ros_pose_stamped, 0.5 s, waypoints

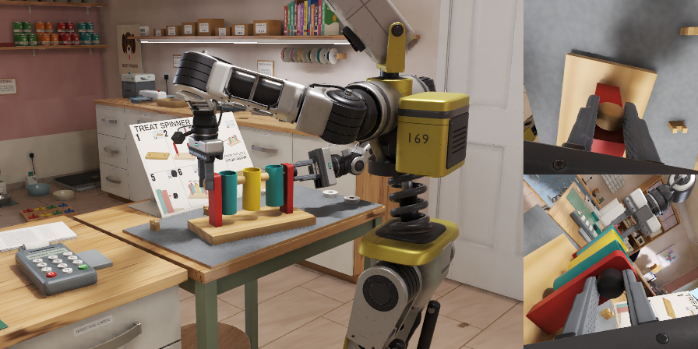R 359 -111 1009, 43 90 0, 34 -16 93, 27. L 476 137 1011, 1 0 -100, 90 -43 1, 27. Base. Camera -492 1272 1390, 56 -80 -23, -82 -57 -1
right_pose: {position: {x: 0.3592, y: -0.1111, z: 1.0092}, orientation: {x: 0.283, y: 0.649, z: 0.706, w: 0.022}}
right_gripper: {position: 0.0273}
left_pose: {position: {x: 0.4760, y: 0.1371, z: 1.0109}, orientation: {x: 0.845, y: 0.535, z: 0.003, w: 0.001}}
left_gripper: {position: 0.0266}
base: {forward: 0.0000, left: 0.0000, turn_left: 0.000}

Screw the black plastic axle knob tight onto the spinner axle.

right_pose: {position: {x: 0.3595, y: -0.1100, z: 1.0091}, orientation: {x: 0.538, y: 0.458, z: 0.644, w: -0.294}}
right_gripper: {position: 0.0234}
left_pose: {position: {x: 0.4755, y: 0.1360, z: 1.0112}, orientation: {x: 0.845, y: 0.534, z: 0.003, w: 0.002}}
left_gripper: {position: 0.0000}
